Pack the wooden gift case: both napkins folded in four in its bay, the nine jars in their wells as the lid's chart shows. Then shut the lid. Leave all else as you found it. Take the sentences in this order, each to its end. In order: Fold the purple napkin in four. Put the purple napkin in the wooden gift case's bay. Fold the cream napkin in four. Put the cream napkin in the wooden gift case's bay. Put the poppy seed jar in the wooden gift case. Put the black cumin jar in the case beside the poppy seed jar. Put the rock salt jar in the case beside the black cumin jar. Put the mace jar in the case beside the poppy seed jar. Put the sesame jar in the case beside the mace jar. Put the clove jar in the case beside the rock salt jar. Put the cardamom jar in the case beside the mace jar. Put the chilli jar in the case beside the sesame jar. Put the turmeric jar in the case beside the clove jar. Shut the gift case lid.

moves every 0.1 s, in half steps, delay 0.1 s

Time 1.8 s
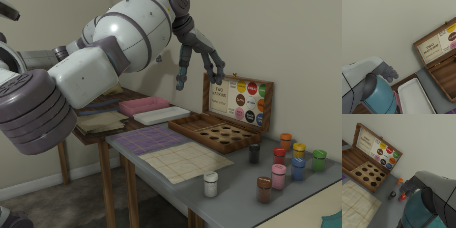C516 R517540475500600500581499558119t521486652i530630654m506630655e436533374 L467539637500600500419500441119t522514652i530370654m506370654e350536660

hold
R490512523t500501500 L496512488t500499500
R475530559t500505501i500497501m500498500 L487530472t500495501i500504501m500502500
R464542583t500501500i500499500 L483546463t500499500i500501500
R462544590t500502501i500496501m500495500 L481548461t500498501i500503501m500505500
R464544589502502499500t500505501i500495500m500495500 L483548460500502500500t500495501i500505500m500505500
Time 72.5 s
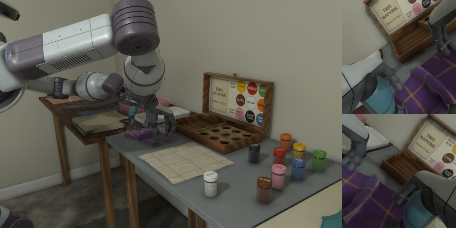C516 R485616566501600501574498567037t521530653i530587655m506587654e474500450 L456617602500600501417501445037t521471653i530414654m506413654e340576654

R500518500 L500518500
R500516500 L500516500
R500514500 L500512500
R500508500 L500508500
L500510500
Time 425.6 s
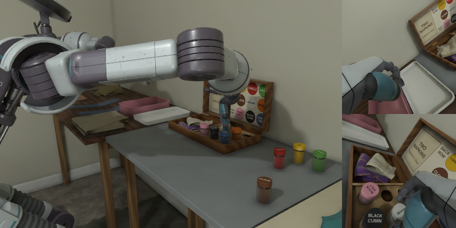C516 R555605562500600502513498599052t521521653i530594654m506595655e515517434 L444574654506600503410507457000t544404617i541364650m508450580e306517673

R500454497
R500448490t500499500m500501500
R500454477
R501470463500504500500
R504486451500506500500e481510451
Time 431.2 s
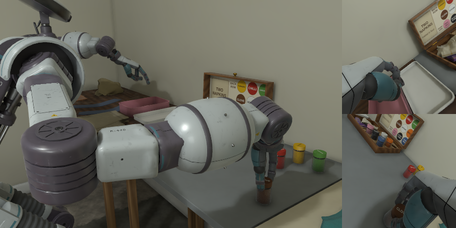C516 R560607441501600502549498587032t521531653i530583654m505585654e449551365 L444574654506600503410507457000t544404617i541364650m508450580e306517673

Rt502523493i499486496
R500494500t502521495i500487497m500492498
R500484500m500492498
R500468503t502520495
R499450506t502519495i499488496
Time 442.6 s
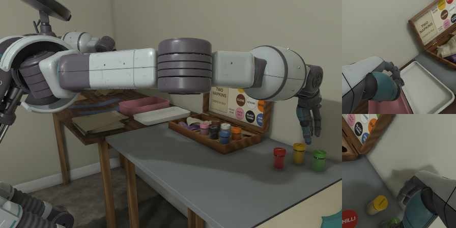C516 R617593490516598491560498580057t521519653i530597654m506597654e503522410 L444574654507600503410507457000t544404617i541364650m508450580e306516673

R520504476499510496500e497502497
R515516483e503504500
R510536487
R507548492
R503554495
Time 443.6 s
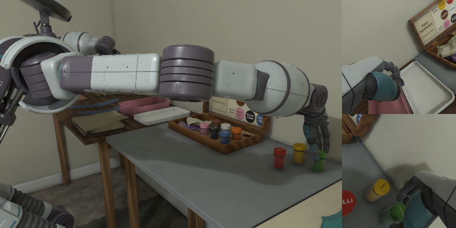C516 R621607485517598490563497578057t521519653i530597654m506597654e505525411 L444574654506600503410507457000t544404617i541364650m508450580e306516673

hold
Rt500504500i500497500m500497500
Rt500507500i500493500m500494500
Rt500510500i500490500m500491500
Rt500511500i500489500m500490500
Rt500499500i501500500m500501500
Rt501505499i500496499m500499500
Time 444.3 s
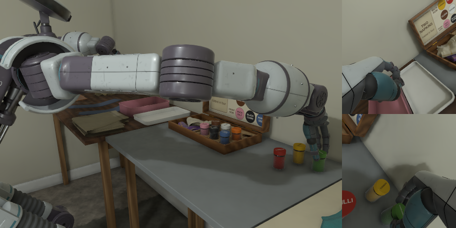C516 R621607485517598490563497578038t521529653i530587655m506588654e505525411 L444574654506600503410507457000t544404617i541364650m508450580e306516673

Rt502517496i500489498m500496499
Rt503529492i499481495m500489497
Rt502525493m500492498
Rt502523494m500492498
Rm500492498
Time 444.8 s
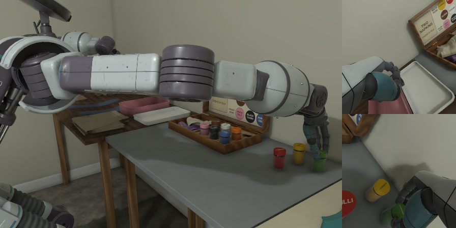C516 R621607485517598490563497578033t521532653i530585654m506586654e505525411 L444574654506600503410507457000t544404617i541364650m508450580e306516673

Ri500484496
hold
R500494500
R500486500t502522494i499485496m500493498
R500470500t502521494i499486496
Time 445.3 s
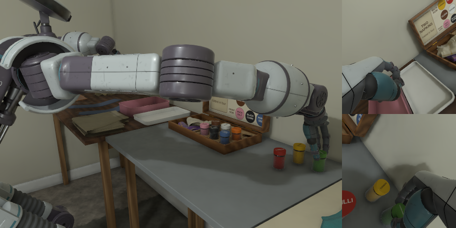C516 R621606485517598490563497578033t521532653i530584654m506586654e504525411 L444574654506600503410507457000t544404617i541364650m508450580e306516673

R497452503500498500500
R495434507500496500500m501494498
R492424509498494501500t502523494i500484496m501493498
R492428512t503524494m501492498
R490442513500496500500
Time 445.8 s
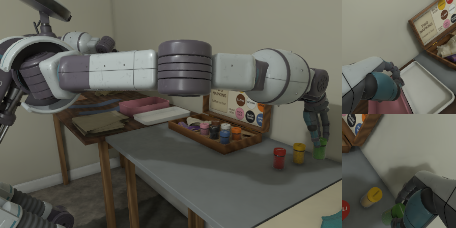C516 R620593486517598490561497579033t521532653i530584654m506586654e503521409 L444574654506600503410507457000t544404617i541364650m508450580e306516673

R485462517500492500500
R479484525501484502500t502523494
R469494538501480502500e499506498
R459500551500478500500t502521494i499486496m500493498e499506498
R449500562500478500500e500502500
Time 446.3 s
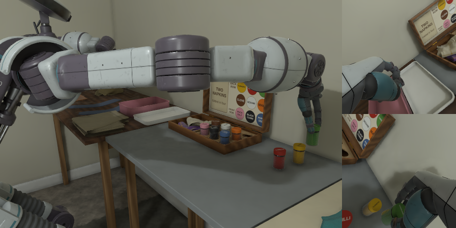C516 R615584492518598493552497585033t521532653i531584654m506586654e502520408 L444574654506600503410507457000t544404617i541364650m508450580e306517673

R444496571500478500500t503520495e504500505
R439500578501478502500
R437500582501480502500
R438502579500480503500
R442500578501478502500
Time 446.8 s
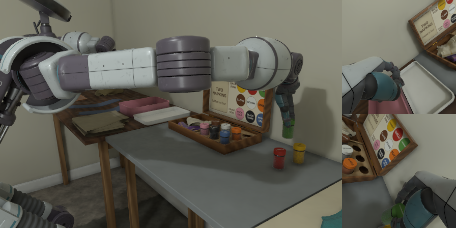C516 R599584513520598496533497594033t521531653i531584654m506586654e504519411 L444574654506600503410507457000t544404617i541364650m508450580e306517673

R447500574501480502500
R448500573501486502500
R451500573500488500500
R453502572500490500500e515498529
R457502571501490502500
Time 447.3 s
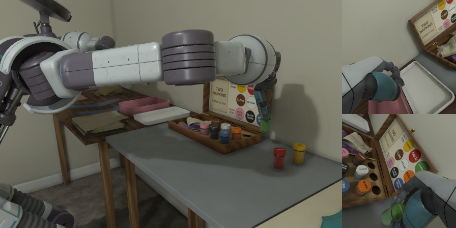C516 R585584533520598499519497598033t521531653i531584654m506586654e507517418 L444574654506600503410507457000t544404617i541364650m508450580e306517673

R465504565501490502500
R472502561500492500500
R480508555500496500500
R489512550
R497516541 L500500500
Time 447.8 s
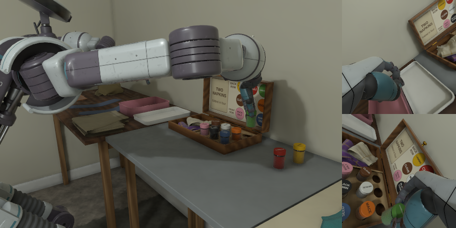C516 R577586549519598500513497599033t521531653i531584654m506586654e512515427 L444574654506600503410507457000t544404617i541364650m508450580e306517673

R501522533
R502528522
R501532514
R501534507
R499530506
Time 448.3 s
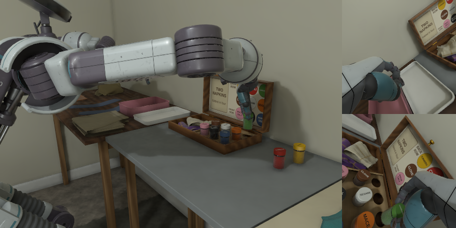C516 R577592556519598500513497599033t521531653i531584654m506586654e514516432 L444574654506600503410507457000t544404617i541364650m508450580e306517673

R500524503
R500514500
R500506500
hold
hold
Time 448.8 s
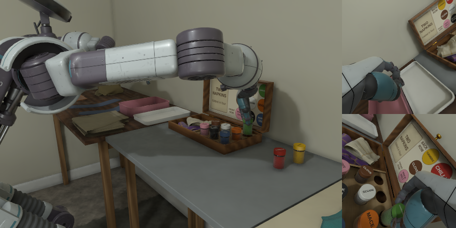C516 R577597556519598500513497599033t521531653i531584654m506586654e514517434 L444574654506600503410507457000t544404617i541364650m508450580e306517673

hold
R500502500
R500508500
R500514500
R500518500
R500520500
R500522500
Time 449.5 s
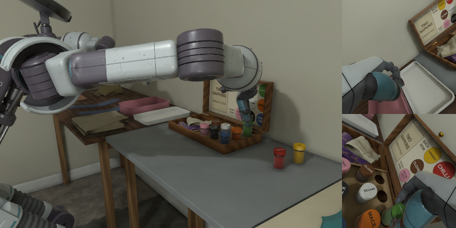C516 R577600556519598500513497599033t521531653i531584654m506586654e515518434 L444574654506600503410507457000t544404617i541364650m508450580e306517673

R500520500
R499518498
R499514498
R500510500
R500506500
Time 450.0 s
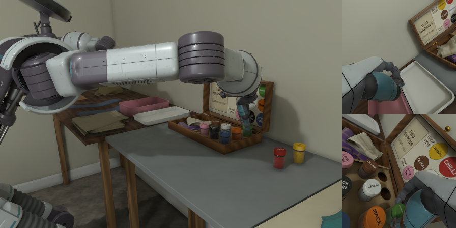C516 R577605556519598500513497599033t521531653i531584654m506586654e515519435 L444574654506600503410507457000t544404617i541364650m508450580e306517673

R500504500
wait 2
Rt501510498i499493499m500497499
Rt500501500i500500501m500499500
Rt500499500i500501500m500501500
hold
Ri500501499m500501500
Rt500499500m500501500
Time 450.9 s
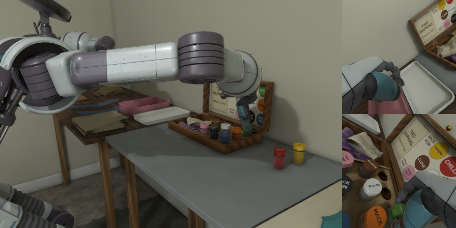C516 R577605556519598500513497599037t521529653i531586655m506587654e515520435 L444574654506600503410507457000t544404617i541364650m508450580e306517673

Rt500495500i500505500m500505500
Rt500491500i500509500m500508500
Rt500493500i500507500m500506500
Rt500497500i499503500m500502500
hold
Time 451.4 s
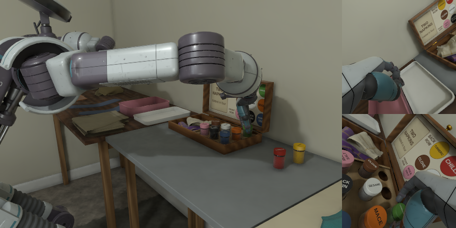C516 R577606556519598500513497599053t521521653i530594654m506595654e515520435 L444574654506600503410507457000t544404617i541364650m508450580e306517673

hold
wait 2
R500486500e499502496
R500472500
R497456497
R495450494t500499500i500501500m500501500
